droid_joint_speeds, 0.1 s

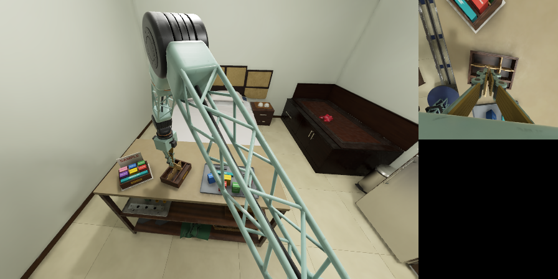R joints -38 50 93 0 36 -36, 699 531 949, 1 2 -100, 96 -27 1, 4. Torso joints 223. Camera 66 218 1665, 79 7 -61, 8 -100 0

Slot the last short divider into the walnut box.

[-0.07, 0.11, -0.09, 0.04, -0.04, 0.11, 1.00, 0.000]
